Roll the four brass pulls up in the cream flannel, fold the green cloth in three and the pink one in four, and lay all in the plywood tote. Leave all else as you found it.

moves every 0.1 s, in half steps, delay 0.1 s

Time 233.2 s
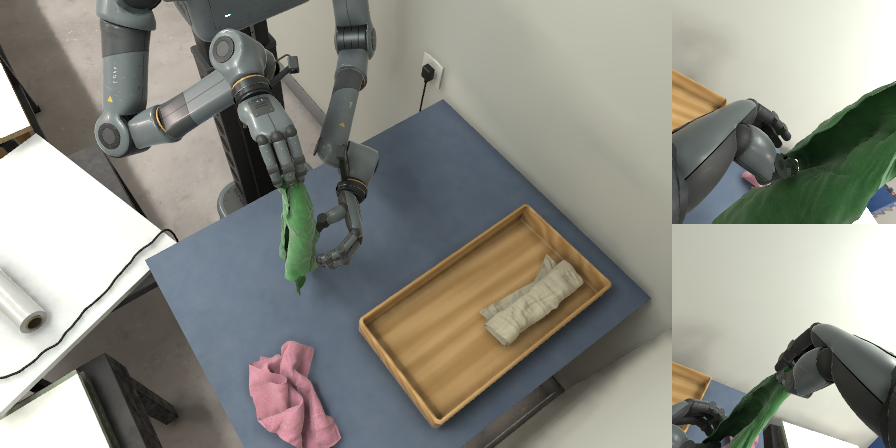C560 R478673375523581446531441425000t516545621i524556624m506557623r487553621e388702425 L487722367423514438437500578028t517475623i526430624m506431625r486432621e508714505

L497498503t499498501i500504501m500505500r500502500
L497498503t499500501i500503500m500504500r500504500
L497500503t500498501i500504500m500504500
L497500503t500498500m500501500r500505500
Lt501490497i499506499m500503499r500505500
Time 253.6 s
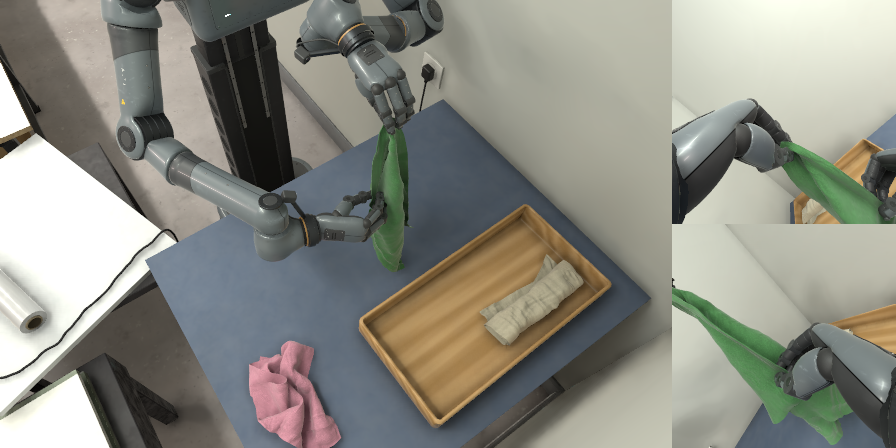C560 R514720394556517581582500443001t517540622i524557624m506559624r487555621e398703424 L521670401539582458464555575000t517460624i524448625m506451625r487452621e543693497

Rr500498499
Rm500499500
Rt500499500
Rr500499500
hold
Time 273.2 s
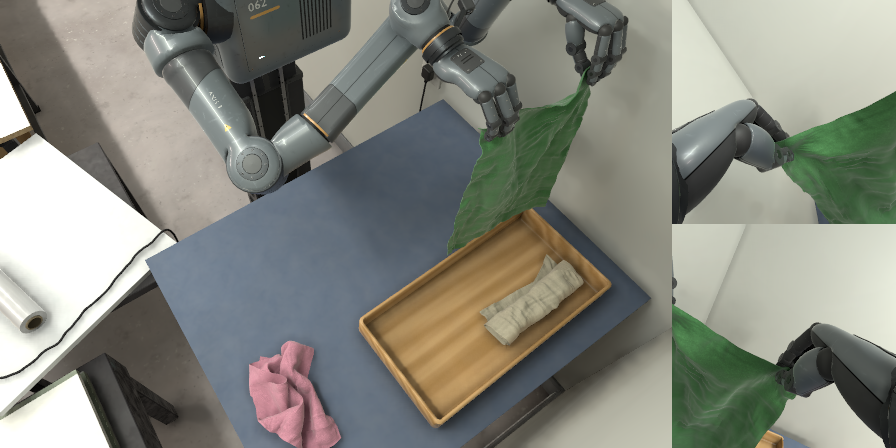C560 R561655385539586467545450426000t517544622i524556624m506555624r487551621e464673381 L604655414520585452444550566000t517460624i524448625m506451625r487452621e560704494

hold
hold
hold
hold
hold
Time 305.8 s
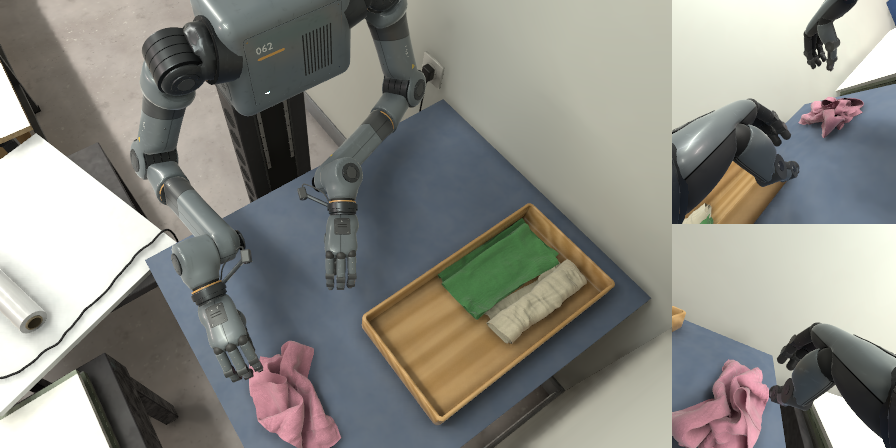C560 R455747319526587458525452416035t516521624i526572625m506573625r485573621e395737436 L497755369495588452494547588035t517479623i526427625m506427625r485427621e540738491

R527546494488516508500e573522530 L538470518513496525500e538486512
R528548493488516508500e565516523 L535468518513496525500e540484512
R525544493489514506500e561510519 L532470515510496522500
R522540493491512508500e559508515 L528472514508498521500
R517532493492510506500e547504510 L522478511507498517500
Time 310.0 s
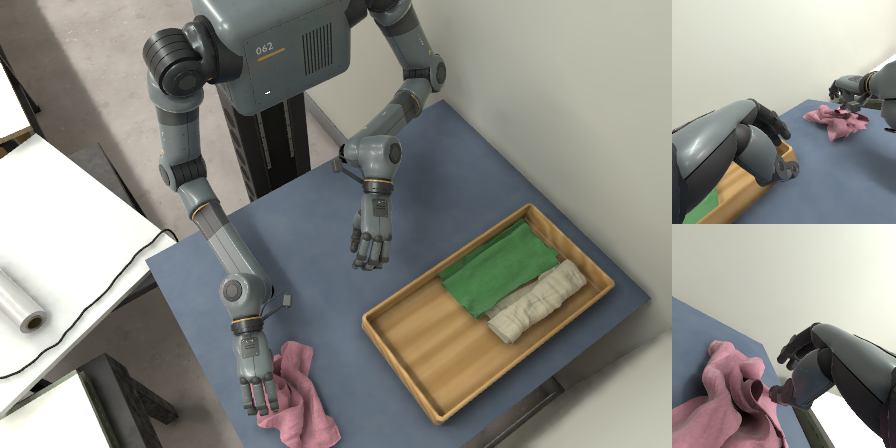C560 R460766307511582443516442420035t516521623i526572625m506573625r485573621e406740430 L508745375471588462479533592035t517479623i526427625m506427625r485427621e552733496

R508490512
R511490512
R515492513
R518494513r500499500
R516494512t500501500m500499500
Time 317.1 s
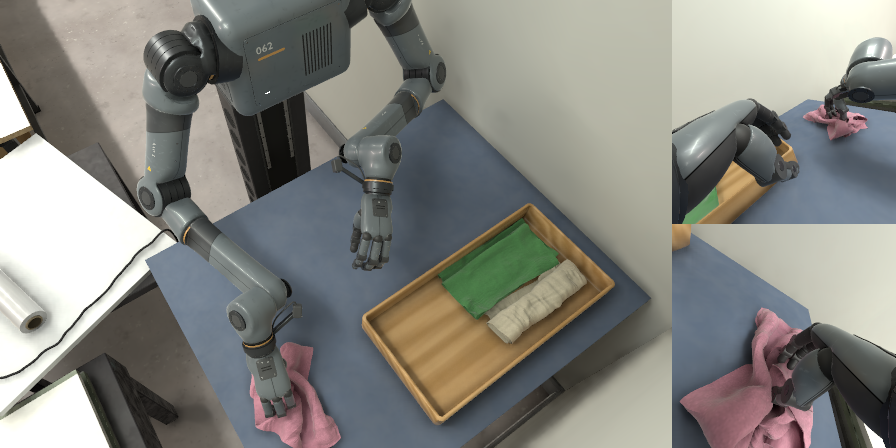C560 R465779311502600494527493404037t517520624i526573625m506573625r485574621e402732408 L508745375471588462479533592035t517479623i526427625m506427625r485427621e552733496

R497504503t501513498i499492499m500495499r501493500
R499504504t502522494i499488497m500493498r501494500
R500502503t502525493i499486497m500492498
R500502503t502520493i499488497m500492498r500496500
R499502504t501512496i499491498m500494499r500496500
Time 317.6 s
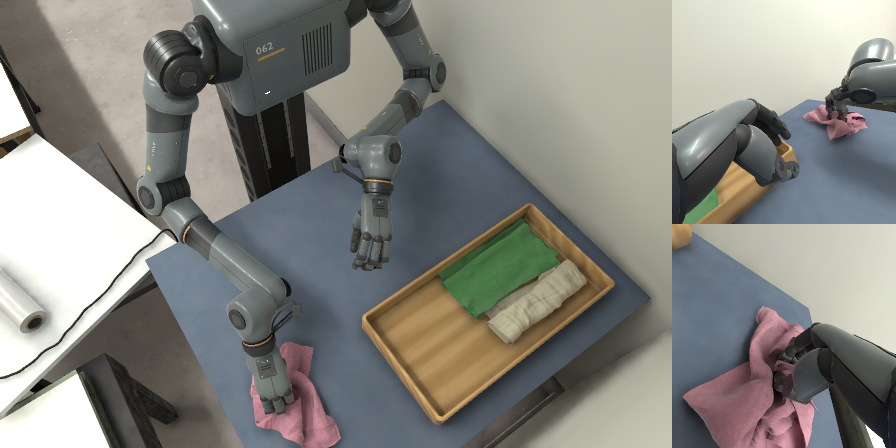C560 R465779312502600494527493404004t518542619i525560622m506565623r486565621e401732409 L508745375471588462479532592035t517479623i526427625m506427625r485427621e552733496

R499502504m500494499r500495500
R499504504t501511496i499491498m500493499r500496500
R499504504t501512495i499490497m500493499r500496500
R499504504t501513495i499489497m500493499r500497500
R499504504t501515494i499488496m500492498r500497500
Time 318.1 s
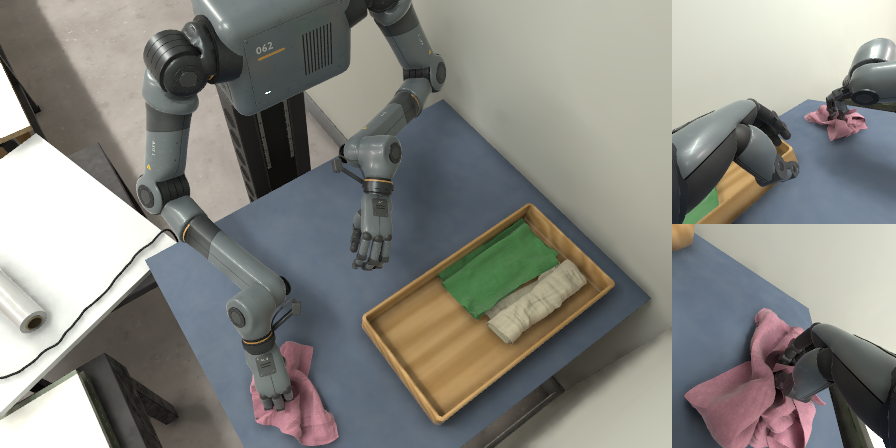C560 R465779313502600493527493404002t518542620i525559623m506562624r486559621e401733409 L508745375471588462479533592035t517479623i526427625m506427625r485427621e552733496

R499504504t502516494r500497500
R498506506t502517493i499487495m500491497r500497500
hold
R498506506r500498500
Ri499486495m500491497
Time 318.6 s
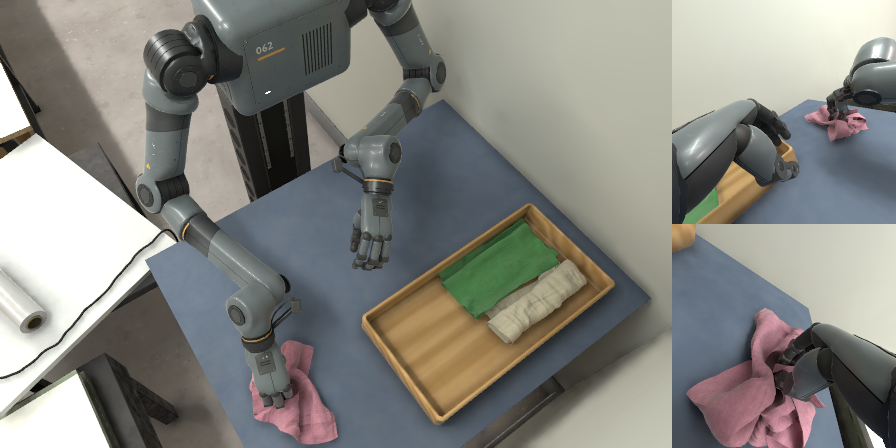C560 R464779314502600493527493404002t518542620i525559624m506562624r487557621e400733410 L508745375471588462479533592035t517479623i526427625m506427625r485427621e552733496

Rt502517492
R499506501
Rt502518492m500490497r500498500
R499504501
Ri499486495
R499506501t502519492i499485495m500490496
Rr500499499
Rt502520491i499485494r500498499
Rm500490496
hold
R499504501i499485494
R499492501500498500500 L503496497502500504500
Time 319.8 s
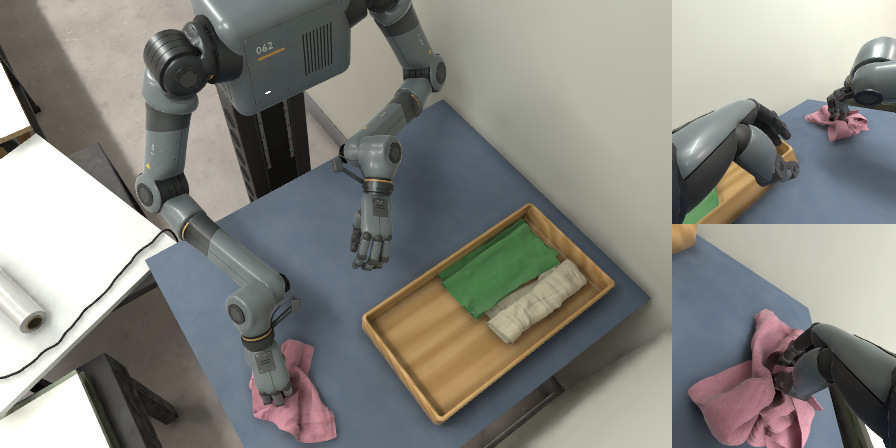C560 R464779314502600493527493404001t518541621i524558624m506560625r487553621e400733410 L508745375471588462479533592035t517479623i526427625m506427625r485427621e552733496

R500476503 L504492493503498508500
R503454503499496499500t502521491m500490496 L506486490504498514500
R506436502497494497500 L509482487505498518500
R507430504496492499500 L509480487504498520500
R509430505496492499500i499484493m500489495r500499500 L508482488504498520500
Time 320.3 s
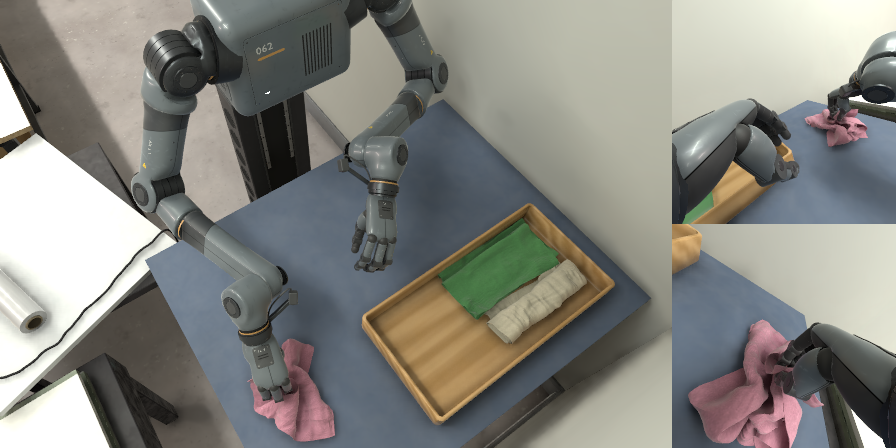C560 R465768315503600492530491405001t518541621i524558624m506560625r487553621e397731409 L509742373461585465474527593035t517479623i526427625m506427625r485427621e553732493

R507430507494494498500t502521490 L508484488503498518500
R510432509493496496500 L506484490501498517500
R512432511493496496500 L505482491501498517500
R512430511491496498500 L504484493501500517500
R513432512491496498500 L505484491502500515500
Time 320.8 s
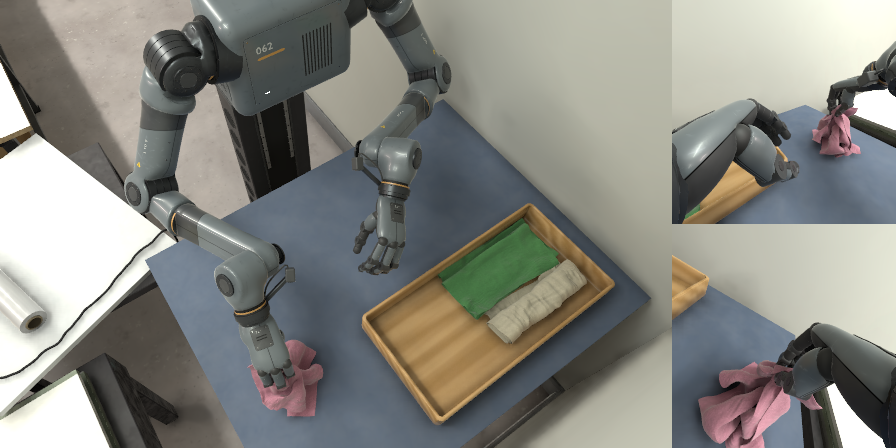C560 R468749317506599485535484408001t518541621i524558624m506560625r487552621e395730407 L510737370447578465468520593035t517479623i526427625m506427625r485427621e554731491

R515432513493496496500e496490486 L504486490502498515500
R515434516493496496500 L502486491500498516500
R515434516493496496500 L502486491500498516500
R515434516493496499500 L502486491501498517500
R515432516491494498500 L502486491501498517500
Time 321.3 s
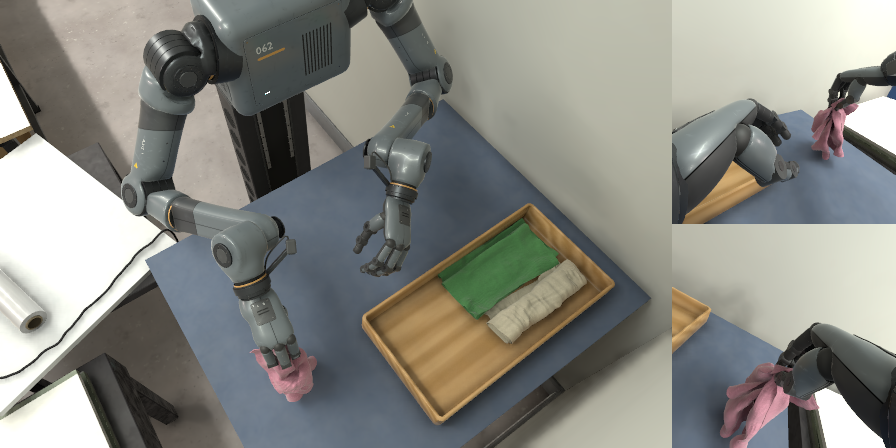C560 R472730321510597478537476411001t518541621i524558624m506560625r487552621e395728404 L511732367436569465465514592035t517479623i526427625m506427625r485427621e555730490

R515434516493494496500 L504486490501500517500
R515434516493496496500 L504486490501500517500
R515434516493496496500 L502486489500498516500
R517434517493496496500 L502486489497498516500
R515434519494494498500 L502486489497498516500
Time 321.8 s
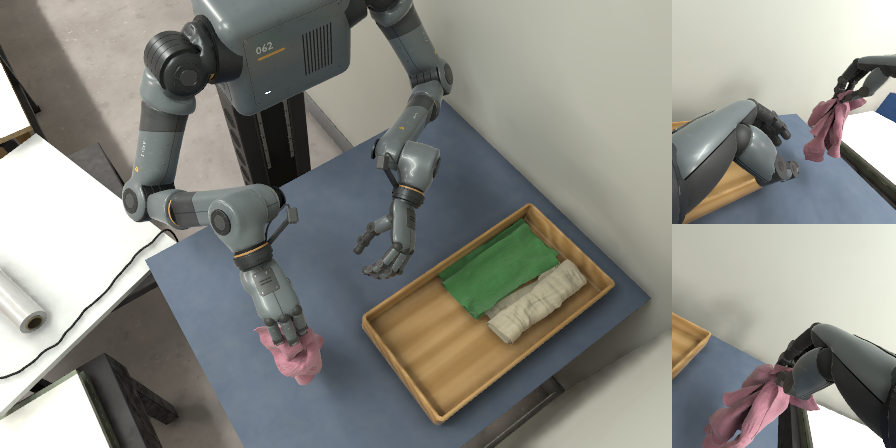C560 R477711325514595471541468414001t518541621i524558624m506560625r487552621e398725398 L511728364427558465462508592035t517479623i526427625m506427625r485427621e554730488

R515434519494494498500 L502488489498498517500
R515434519493494496500 L502488489497498519500
R514434518493494496500 L503486487495498517500
R514434520493496496500 L502488486497498516500
R515436522493496496500e516478466 L502488486497500516500
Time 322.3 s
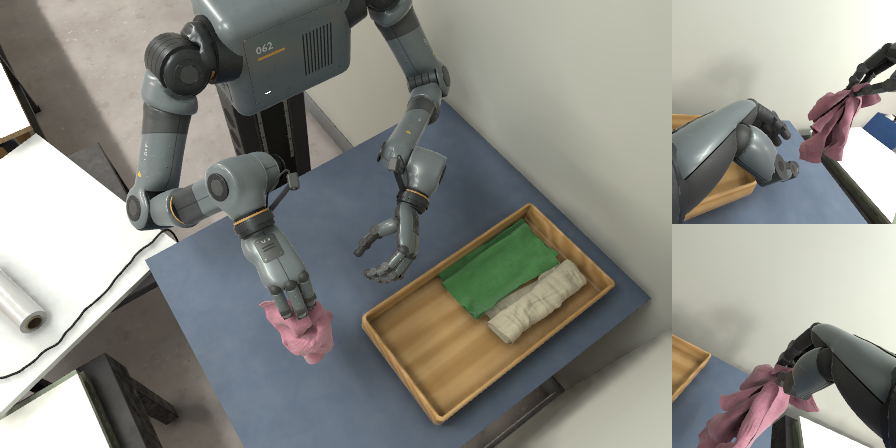C560 R481693330519592466544461419001t518542621i524558624m506560625r487552621e404721390 L511724360419544462459504591035t517479623i526427625m506427625r485427621e553731487

R514440520494494498500 L502488486497500516500
R511446518496494496500 L501490487498498514500
R509458514497496497500 L501492490498498511500
R506470511496498499500 L500494494499500507500
R505484507 L500496497499500504500
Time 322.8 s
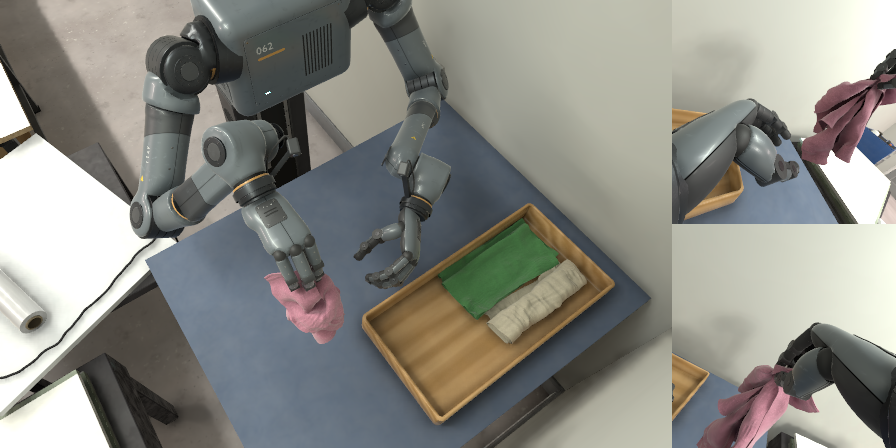C560 R485678335523590462546456423001t518542621i524558624m506560625r487552621e408716383 L512721357414532460458501591035t517479623i526427625m506427625r485427621e552731485

hold
hold
hold
hold
hold
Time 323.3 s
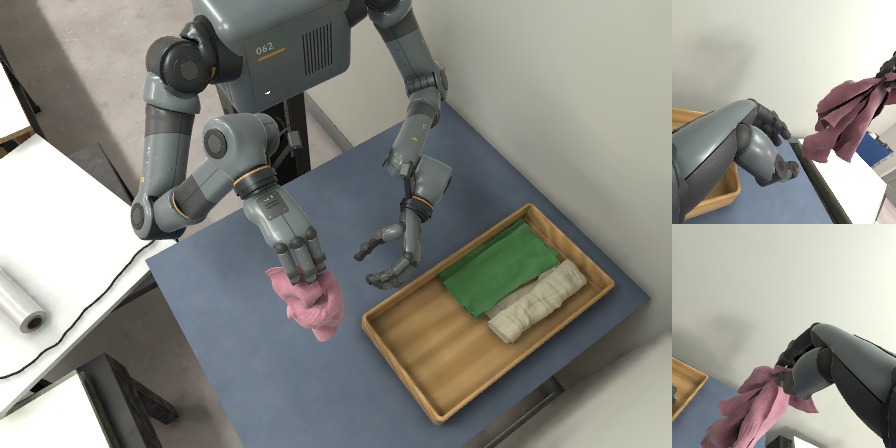C560 R485677335523589461546455423001t518542621i524558624m506560625r487552621e408716383 L512721357414531460458501591035t517479623i526427625m506427625r485427621e552732485

hold
hold
hold
hold
hold
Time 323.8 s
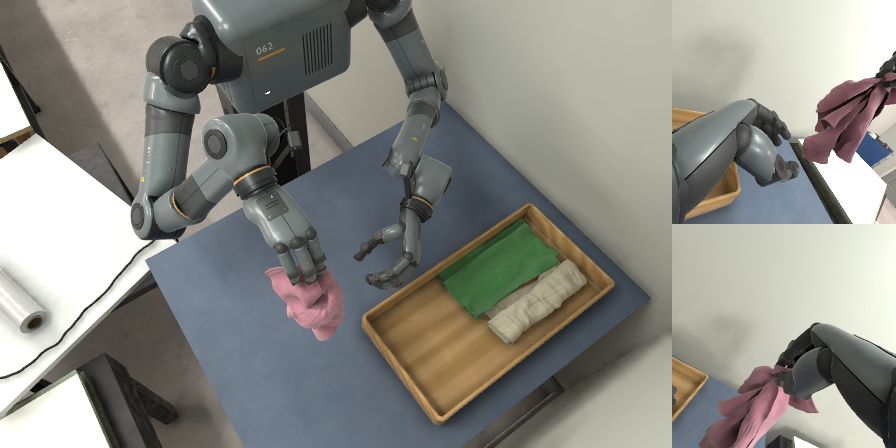C560 R485677335523589461546455423001t518542621i524558624m506560625r487552621e408716383 L512721357414531460458501591035t517479623i526427625m506427625r485427621e552732485

hold
hold
hold
hold
hold
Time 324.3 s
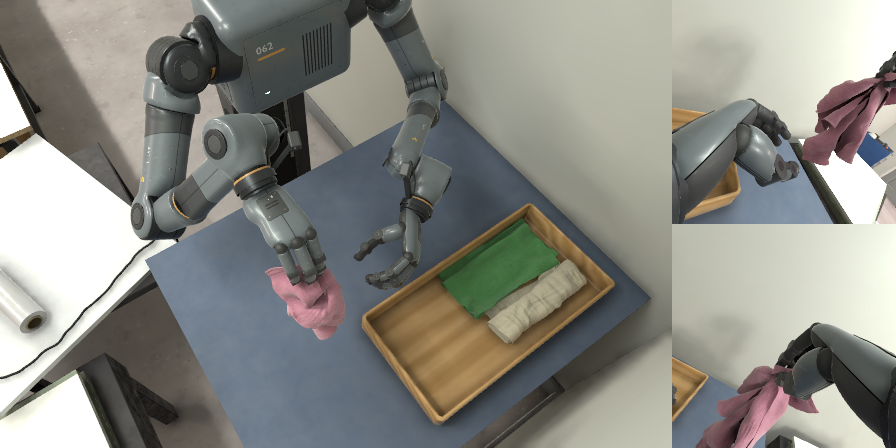C560 R485677335523589461546455423001t518542621i524558624m506560625r487552621e408716383 L512721357414531460458501591035t517479623i526427625m506427625r485427621e552732485

hold
hold
hold
hold
hold
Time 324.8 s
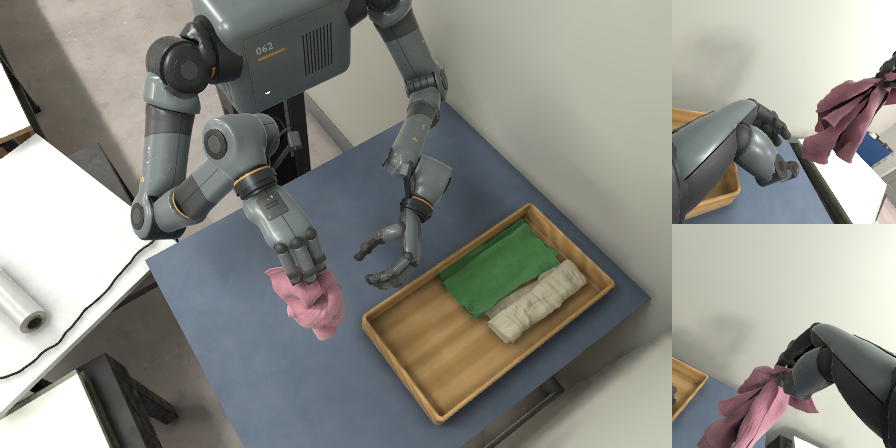C560 R485677335523589461546455423001t518542621i524558624m506560625r487552621e408716383 L512721357414531460458501591035t517479623i526427625m506427625r485427621e552732485

hold
R500498500500494500500 L500502497499500504500
R499496499500486500500 L500506497498502509500
R500496497500480500500 L500508494496504510500
R501494496501474501500 L499508492495504514500i500501500r500501500
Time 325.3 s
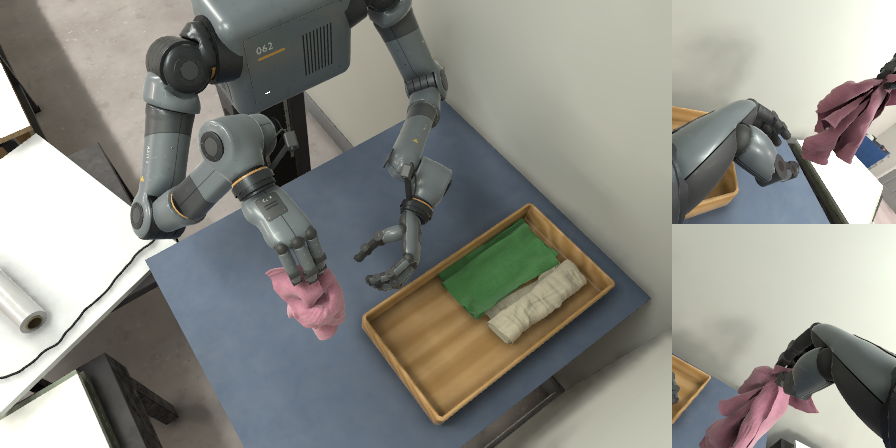C560 R485677335526589463551455427001t518542621i524558624m506560625r487552621e408716383 L511721356412527461459501591035t517479623i526427625m506427625r485427621e552731485

R500494494501472501500 L499512492495504517500
R500494494500472500500 L501512493494506516500
R501494496500472500500 L501510493494506516500m500501500
R501494496501472501500 L499510492495504517500m500501500
R500494497501472501500 L499510492495504517500t500496500i500503500
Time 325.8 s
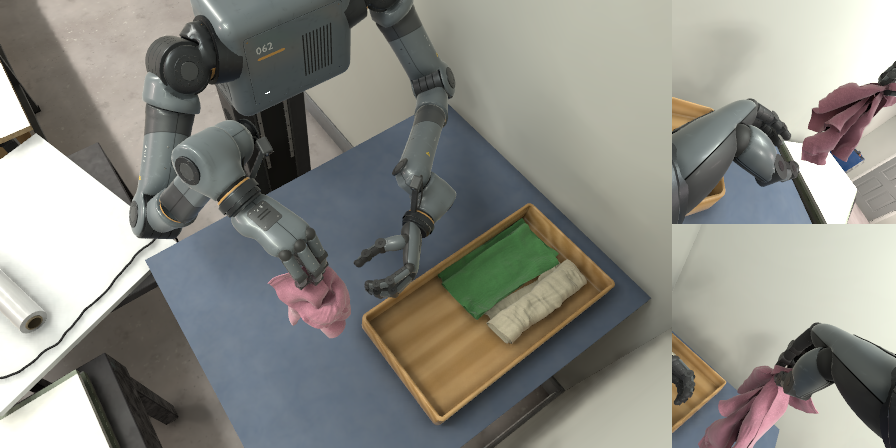C560 R486675334533590472569456442001t518542621i524558624m506560625r487552621e407716383 L511724354407510464464500593034t517479623i526428625m506428625r485428621e556729483

R501494496500470500500 L499510492494504516500t500499500i500501500m500501500r500501500
R501494496500470500500 L499512492494504516500t500497500i500502500m500501500
R500494494500472500500 L499512492495504517500t500501500i500499500m500501500
R500494494500474503500 L499510492497504516500
R501494496500472503500 L499508492494506516500t500501500r500501500
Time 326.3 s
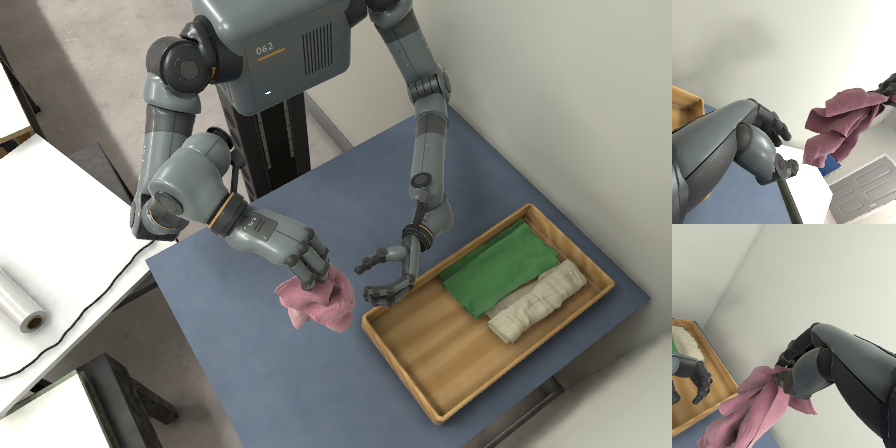C560 R486674333539590482582457462001t518541621i524558624m506560625r487552621e408714381 L511726352406495467467499594030t517476623i526430625m506429624r485428620e552731480

R501494496501472501500 L498510493494506516500
R502496494501472501500 L497510492495504517500t500501500i500501500
R502496494500474500500 L499510492495504514500t500497500i500503500m500501500
R501496496500478500500 L498508493497504513500t500499500i500501500
R500496497501482501500 L498506496496502510500e488500487
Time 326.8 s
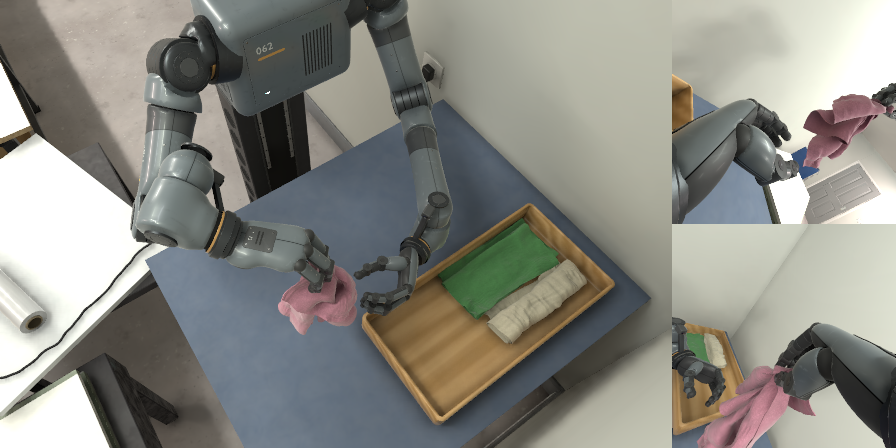C560 R487673332541591494590458486001t518541621i524558624m506560625r487552621e411709377 L511728349407478472472500596030t517476623i526431625m506430624r485429620e540734474

R500496500500488500500 L500504497496502507500i500499500
R500498500500494500500
hold
hold
hold
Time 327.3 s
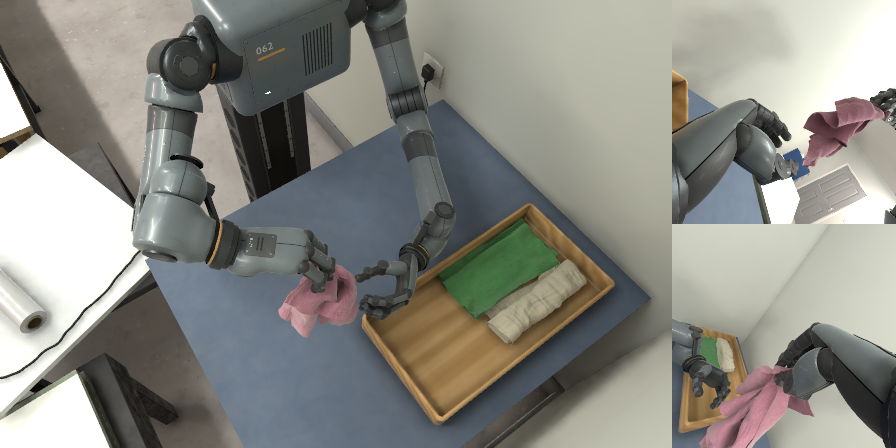C560 R487672332541591498591459493001t518541621i524558624m506560625r487552621e412708375 L511729349407473474473501596030t517476623i526430625m506430624r485429620e539734473

hold
hold
hold
hold
hold
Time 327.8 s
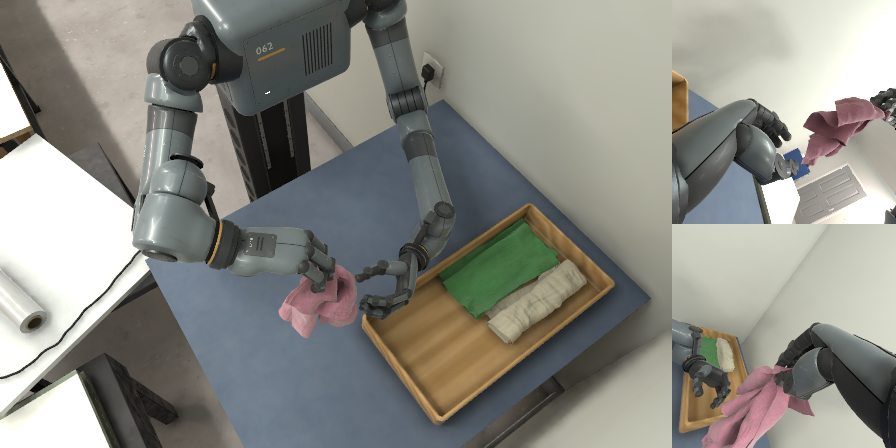C560 R487672332541591497591459493001t518541621i524558624m506560625r487552621e412708375 L511729349407473474473500596030t517476623i526430625m506430624r485429620e539734473

hold
hold
hold
hold
L491502495500502503500
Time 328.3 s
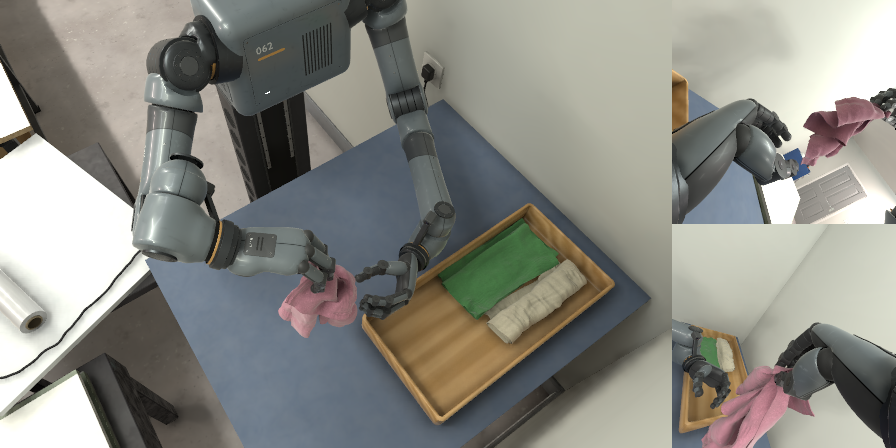C560 R487672332541591497591459493001t518541621i524558624m506560625r487552621e412708375 L511729349407473474473500596030t517476623i526430625m506430624r485429620e539734473

L484504488499504507500
L475504480499504510500
L467504476498506511500i500501500r500501501
L466504478498508511500
L468502479498508511500r500501500e481486461
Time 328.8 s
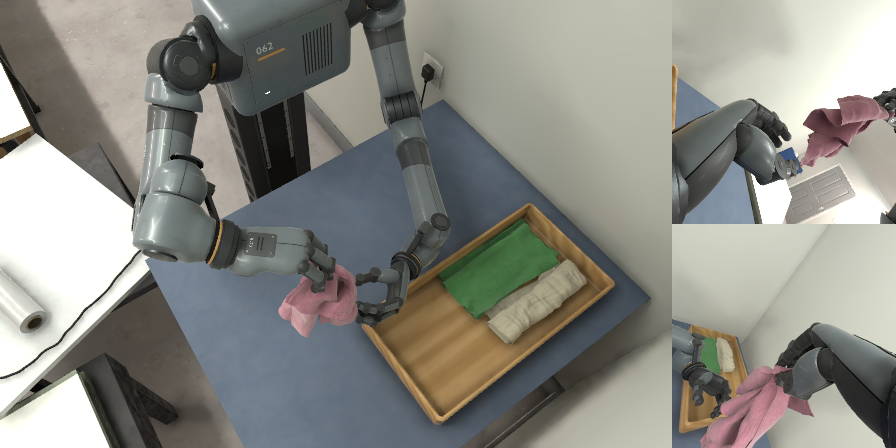C560 R487672332541591497591459493001t518541621i524558624m506560625r487552621e412708375 L505729344409465478477500597029t517476623i526431625m506430624r485430621e533732465

L468502482498506514500t500496500i500502500m500501500e489484464
L469502483498506511500t500499500i500501500r500501500e494482465
L471500485499504507500t500497500i500502500e498482469
L472494486500502506500t500501500i500501500r500501500e501486477
L474486490500502503500t499500500i500499500m500501500e506490487
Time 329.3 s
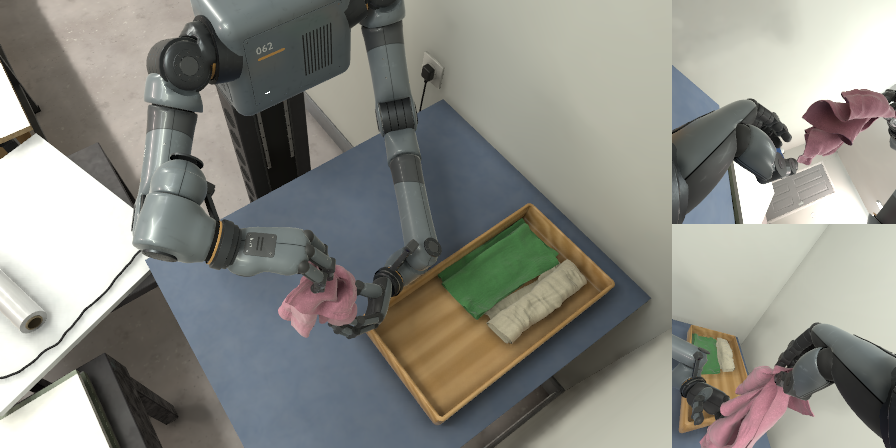C560 R487672332541591497591459493001t518541621i524558624m506560625r487552621e412708376 L496729339412455484482499598026t517474623i525433625m506431624r485431621e531728456

L473480495i500499500m500502500r500501500e510494495
L476474497t500497500i500502500m500501500e507500501
L479472500t500499500i500501500e503504505
L483478501e502504507
L487484502t500501500e502502504
